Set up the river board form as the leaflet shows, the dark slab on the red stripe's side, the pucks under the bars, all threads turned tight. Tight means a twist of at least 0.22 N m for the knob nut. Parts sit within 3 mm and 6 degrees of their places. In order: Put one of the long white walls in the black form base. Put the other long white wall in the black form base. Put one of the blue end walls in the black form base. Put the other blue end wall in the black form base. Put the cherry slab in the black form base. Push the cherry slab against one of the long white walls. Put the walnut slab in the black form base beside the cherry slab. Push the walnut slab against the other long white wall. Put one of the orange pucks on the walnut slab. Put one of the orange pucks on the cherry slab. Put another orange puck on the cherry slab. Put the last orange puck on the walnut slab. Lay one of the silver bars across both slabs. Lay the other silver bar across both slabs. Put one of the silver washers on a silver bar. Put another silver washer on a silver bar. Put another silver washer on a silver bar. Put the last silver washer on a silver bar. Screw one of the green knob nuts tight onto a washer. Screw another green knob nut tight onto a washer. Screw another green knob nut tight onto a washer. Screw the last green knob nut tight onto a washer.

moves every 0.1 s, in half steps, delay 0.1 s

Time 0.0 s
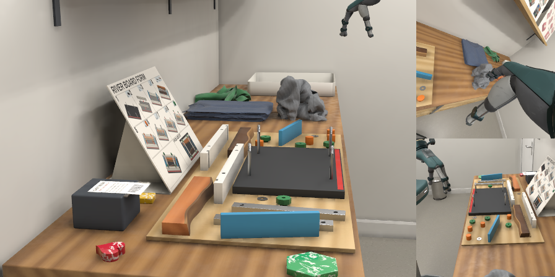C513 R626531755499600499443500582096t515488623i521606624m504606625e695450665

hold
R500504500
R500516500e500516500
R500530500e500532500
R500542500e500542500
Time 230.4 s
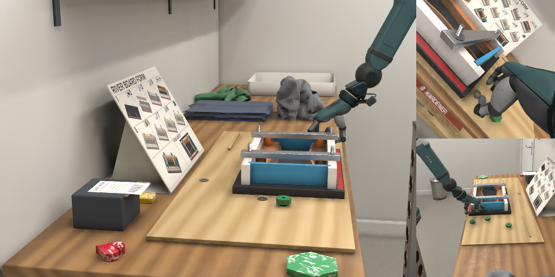C513 R588608680498600500400498502020t517522606i517572608m506543575e667483681

R500536500
R498538499
R500530500
R502516501
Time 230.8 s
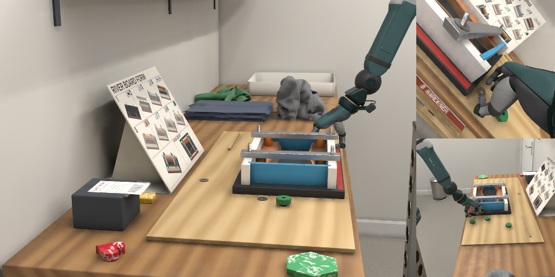C513 R588614680498600500400498502020t517522606i517572608m506543575e661485681

hold
hold
Rt500505500i500495500
hold
hold
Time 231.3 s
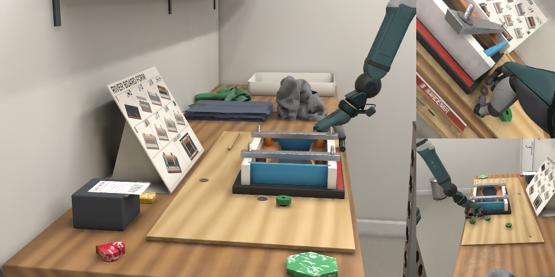C513 R588616680498600500400498502019t517523606i517571607m506543575e659486682

Ri500495500
hold
Rt500497500i501495500
Ri501495500
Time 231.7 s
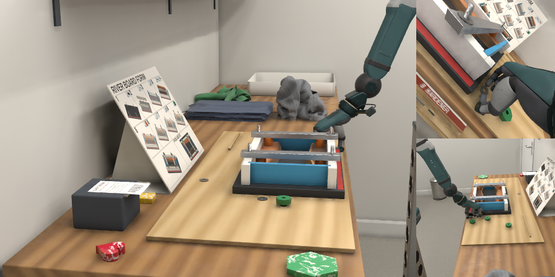C513 R588616680498600500400498502012t517527606i518565607m506543575e659486682

hold
R501502498t500498501i500496501
Ri500496501
Ri500495501
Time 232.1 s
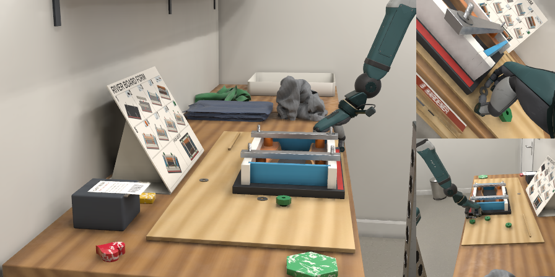C513 R588616680498600500400498502013t517524606i518560607m506543575e659486682

Ri500495500
Ri501495500
Rt500501500i500499500
Rt500503499i500498498m500500498
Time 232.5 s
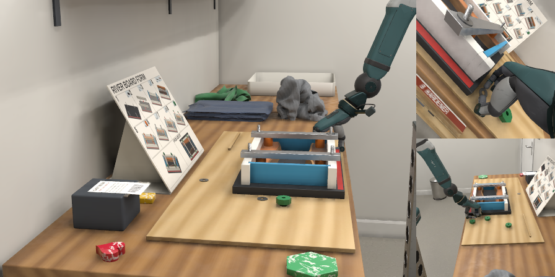C513 R588616679497600500400497502012t517523606i518557608m506543575e659486682

Rt500504499i500497498m500500497
R502492501i501496498m500500497
R500472500m500500497
R496448499m500500497
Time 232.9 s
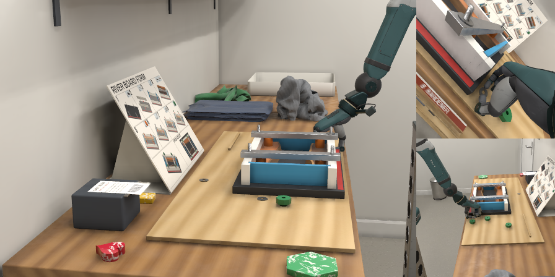C513 R588615679498600500400498502011t517525607i518558608m506543572e660485682

R491428496
R477426493500498500500m500500497
R460434487500496500500
R441446480501494498500m500500497
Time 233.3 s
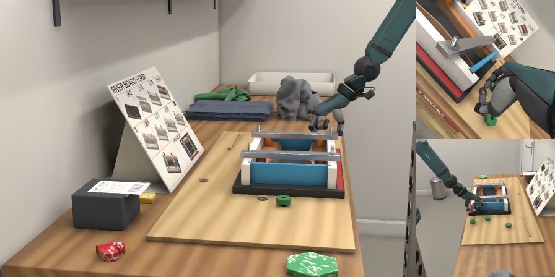C513 R586602679498600500400498502011t517525607i519558608m506543569e671481681

R423458473500494500500
R410468468500494500500
R404474465500492500500m500501498
R404476465
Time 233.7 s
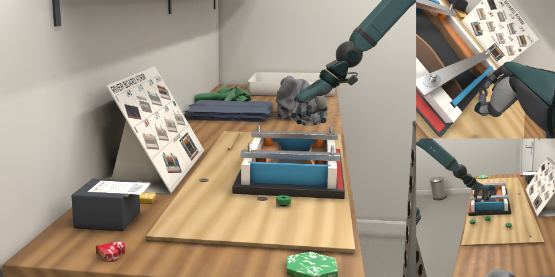C513 R570592673498600500400498497011t517525607i519558608m506543566e667482680

R406474466499494502500
R413476469499494502500
R423482471499496502500
R431488474499496502500
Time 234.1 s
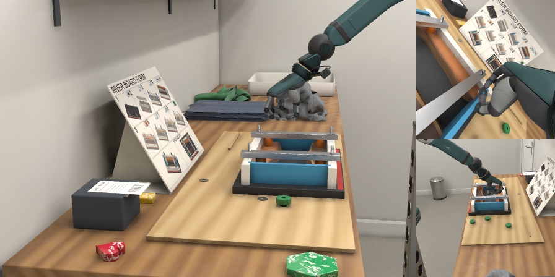C513 R550587667499600500400499493011t517525607i519558608m506544564e654488678

R440494477
R453504482499498502500
R470514489
R485516494
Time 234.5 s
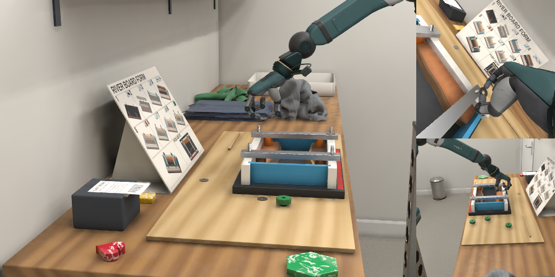C513 R537585662499600500400499490011t517525607i519558608m506544564e645494676

R494508498
hold
hold
R500502500
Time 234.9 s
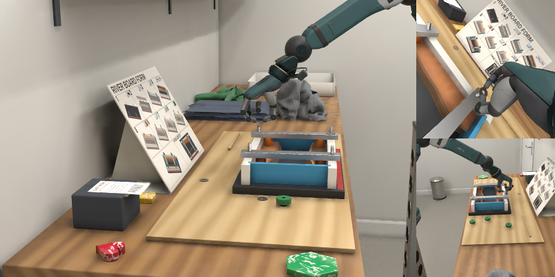C513 R535588661498600500400498490011t517525607i519558608m506544564e643496676

R498502499499500502500
R498502499499502504500
R500506500
R500508500
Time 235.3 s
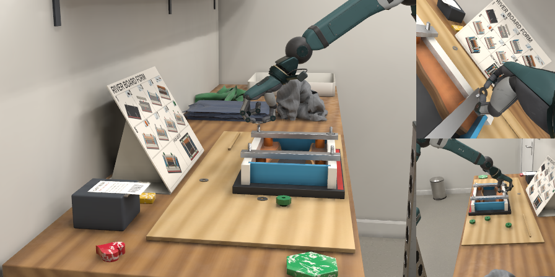C513 R535588661496600499400496491011t517525607i519558608m506544564e643496676

R500508500
R500508500
hold
R500502500
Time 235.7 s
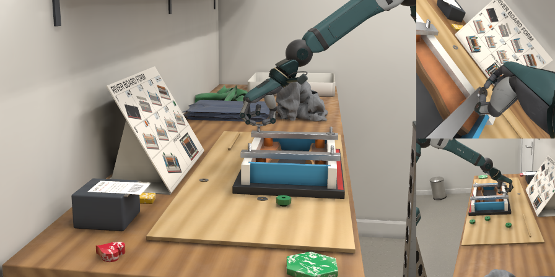C513 R535590661496600499400496491011t517525607i519558608m506544564e642496675

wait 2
R500500500
R500504500
R500508500
R500510500
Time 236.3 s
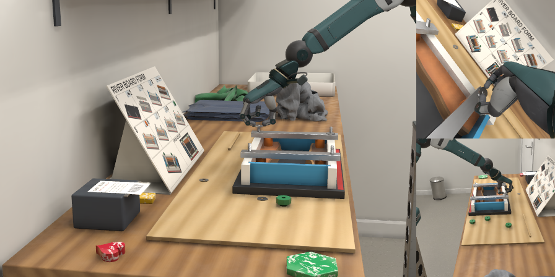C513 R535591661496600499400496491011t517525607i519558608m506544564e642496675

R500510500
R500510500
R500510500
R500512500
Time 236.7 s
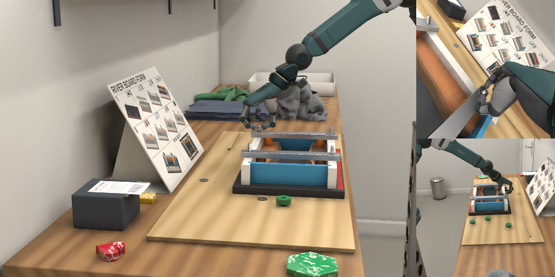C513 R534593661496600499400496491011t517525607i519558608m506544564e641497675

R500510500
R502506501
hold
hold
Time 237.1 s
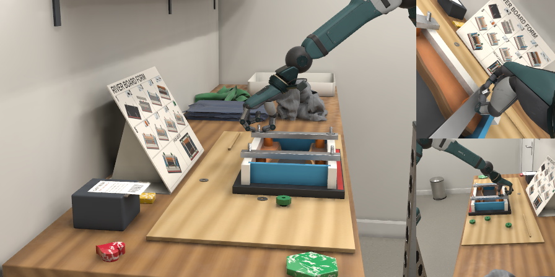C513 R535594661496600499400496491011t517526607i519558609m506544564e640498675

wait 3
R498502499
hold
hold
Ri500496499
Rt500501500i500499500
Rt500499500i500501500
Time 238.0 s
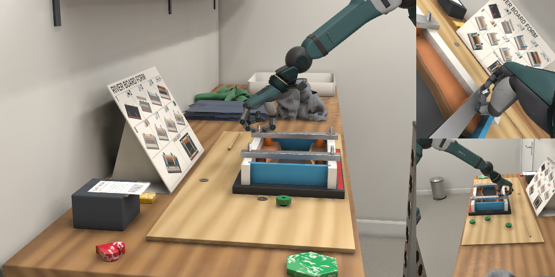C513 R535594661496600499400496491011t517526607i518559609m506544564e640498675

R500504500t500496501i500503500
Rt499494500i499506500
Rt499491502i498514499m500499504
Rt499491500i498514498m500500506
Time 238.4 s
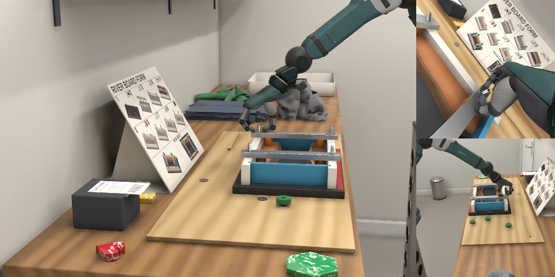C513 R534594661496600499400496491014t517524607i518561609m506544564e640498675

Rt499493500m500500506
R500500500i500501500m500500506
R500482506500502500500i500497501
R495462519500504500500
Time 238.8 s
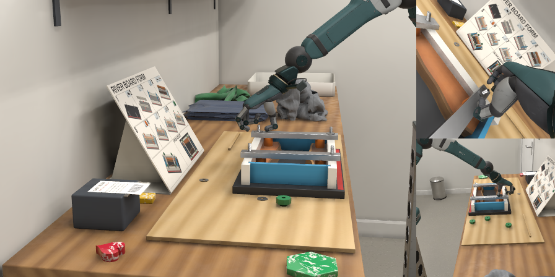C513 R534594661497600499400496491028t515516607i516574607m506544571e640498675

R481456550500510500500t501504499m500500501
R469462580500514500500t502508499m500500501
R463476597500516500500
R462488599500516500500
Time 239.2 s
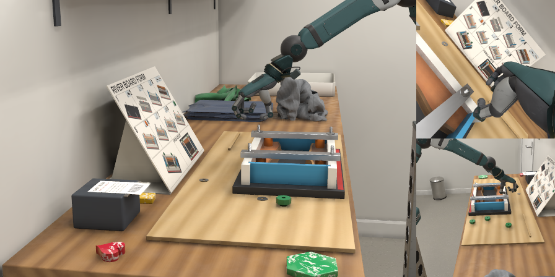C513 R531586671497600499400497498024t516518606i517571608m506544574e641497679

R466494594500514500500t500502500
R470496585502512501500
R475496572502510501500
R480498557500508500500
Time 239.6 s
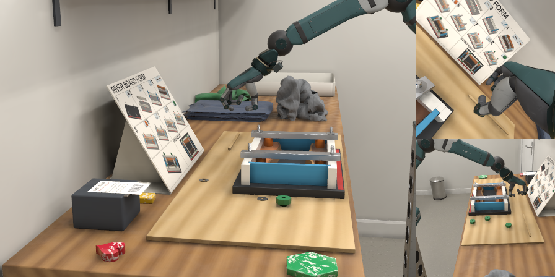C513 R523584690497600500400497509019t517523606i517571608m506544574e636501685

R489498534
R497500514500502500500
hold
hold
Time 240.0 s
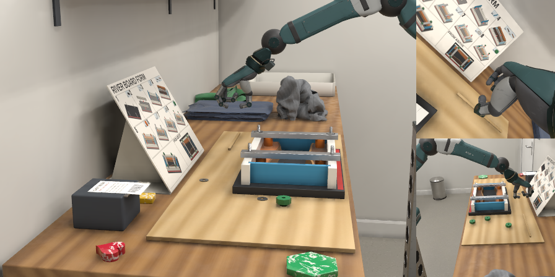C513 R520584698497600500401497513019t517523606i517571608m506544574e634504688

hold
B505500500
B514500500
B524500500
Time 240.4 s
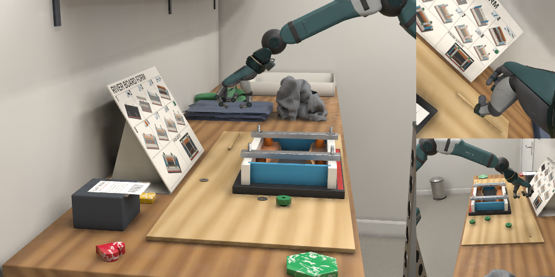C513 R520584697497600500401497513019t517523606i517571608m506544574e634504687

B533500501
B542500501
B550500502
B557500502
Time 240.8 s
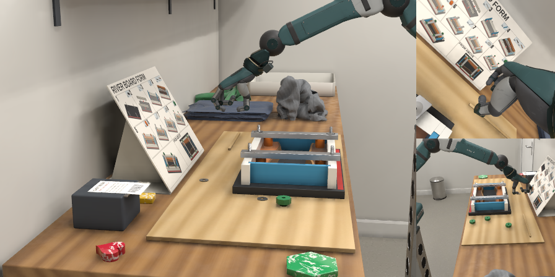C513 R517584681497600500401497512019t517523606i517571608m506544574e631503674

B562500502
R500500500 B565500502
B567500503
B569500503
